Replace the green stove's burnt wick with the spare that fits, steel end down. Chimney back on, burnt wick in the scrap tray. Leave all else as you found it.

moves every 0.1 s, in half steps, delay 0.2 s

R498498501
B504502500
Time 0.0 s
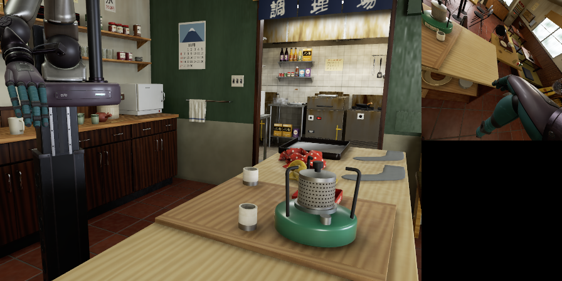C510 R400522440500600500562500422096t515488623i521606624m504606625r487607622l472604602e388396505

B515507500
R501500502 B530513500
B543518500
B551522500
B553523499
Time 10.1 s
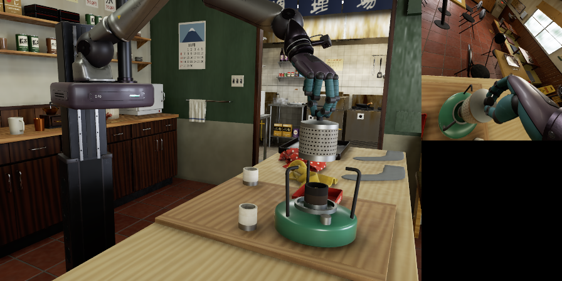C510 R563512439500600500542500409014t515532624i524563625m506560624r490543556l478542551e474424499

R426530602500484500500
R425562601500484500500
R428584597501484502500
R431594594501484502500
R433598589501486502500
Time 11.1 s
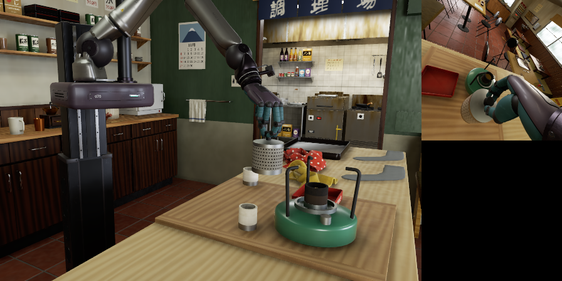C510 R539538472500600500558500419014t515532624i524563625m506560624r490543556l478542551e474419526

R493604503
R496578502m499489496
R496552502
R496534500t502520493i498487496m500492497
R496520502t501507499i499496499m501497499
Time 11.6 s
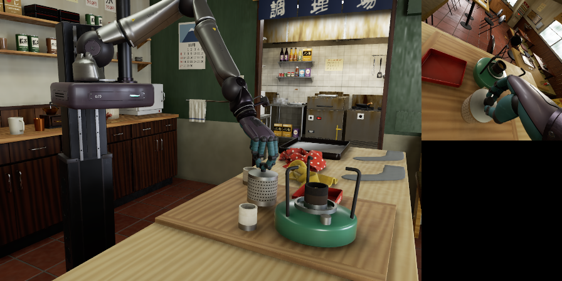C510 R538558474500600500559500419014t515532624i524563625m505559625r490543556l478542551e485436535

Rt500499500i500501500m501501500
R498502501t500497500i500503500m500503500
Rt500496500i500505500m500505500
Rt500495500i500506500m500509500r500500503l500499501
Ri500503500m500507500r500499504l501498505
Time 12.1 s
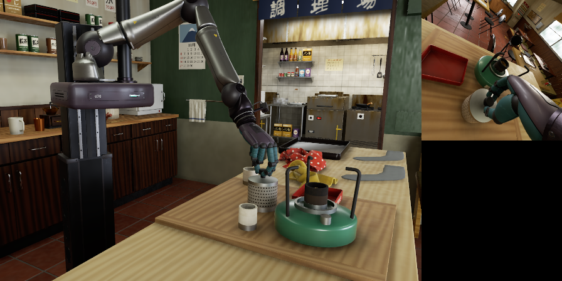C510 R538561474500600500559500419021t515528624i524566625m506562625r490543556l478542551e486439536

Rt500498500m500504500r500498507l500499504
Rr500499504l500499503
Rr500501503l500500502
Rr500500502
Rl500500502
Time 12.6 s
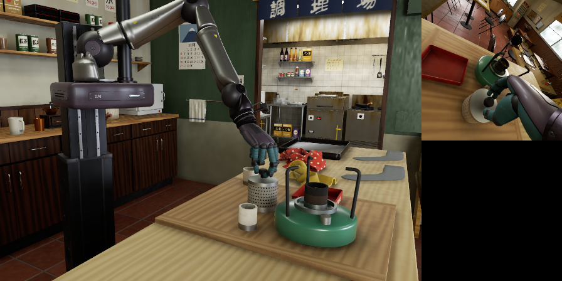C510 R538561474500600500559500419030t515524624i524569625m506569625r490541564l478540557e486439536

Rr500500502
Rr500500502l500500502
Rr500499501
R496494500r500499501l501500501
R496476500
R498454496t500494500i500506500m500506500l501499501
R509428485500502500500t500482500i500518500m500518500
R521410467500506500500t500482500i500518500m500518500e464422424
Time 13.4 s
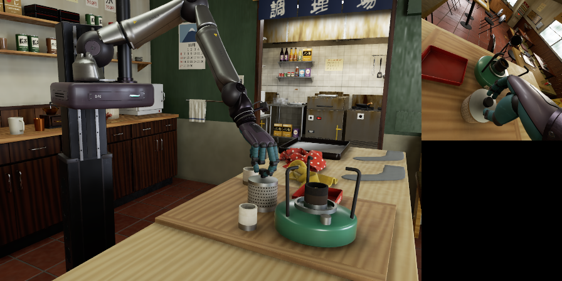C510 R538559474500600500559500419032t515523624i524570625m506570625r490540566l479539559e485437535

R540408440500510500500m500512500e466434393
R557418413500514500500e474458374
R570436393500516500500t500499500e487492371
R579452383500518500500e501522376
R582466379499520498500e510546388
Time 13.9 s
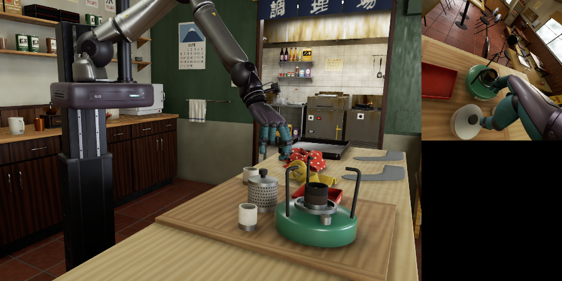C510 R547544462500600500554500416067t515506624i524588625m506588625r490540566l479539560e479426517

R578476381499520498500e516566398
R567486396499518498500
R553494415499514498500
R533502445
R518506471
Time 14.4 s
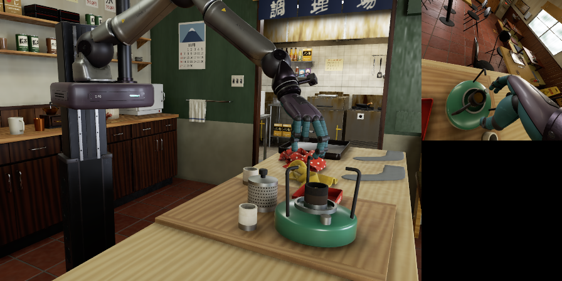C510 R562539441500600500543500410067t515506624i524588625m506588625r490540566l479539560e482437498

hold
hold
R497500499
hold
hold
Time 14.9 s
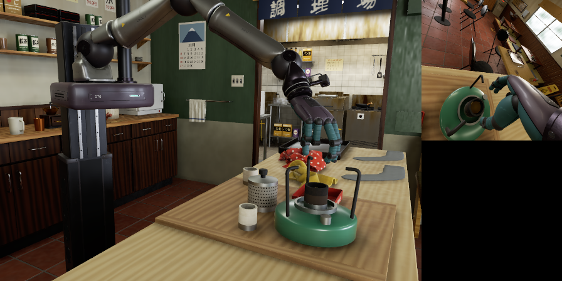C510 R564540437500600500541500409067t515506624i524588625m506588625r490540566l479539560e483441495

hold
R496516502t500501500i499499500m500499500
R496534502
R498552501i500499500
R498562501
R498566501502500499500
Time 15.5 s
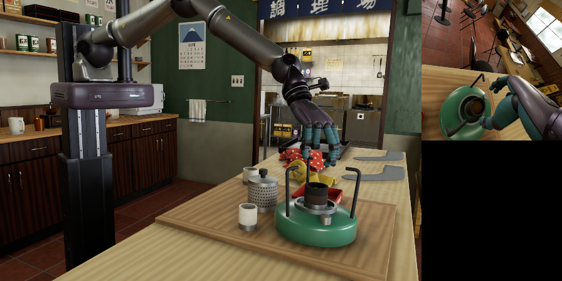C510 R564545437500600500541500409066t515507624i523587625m506587625r490540566l479539560e484444495

R496568502
R496566502
R497560499500502500500t500506500i500494500m500494500
R498546501t500502500i500499500m500499500
R496530502t500509500i499495500m500496499r500500499l500501499
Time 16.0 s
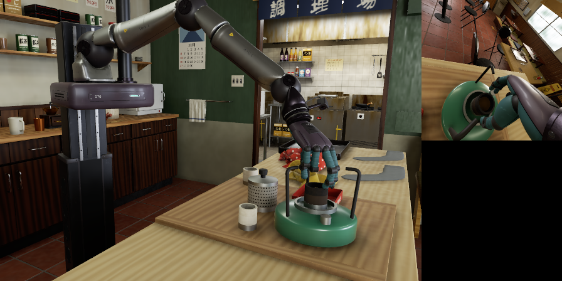C510 R564558437500600500541500409063t515508624i524586625m506586625r490540566l479539560e487453495

R498514501500500500500t500504500i500495500m500495500r499500500l500501500
Rt500504500m500495500
Rt500503500i500495500m500495500
Rt500504500i500499500m500495500l500499500
Rt500499500m500495500
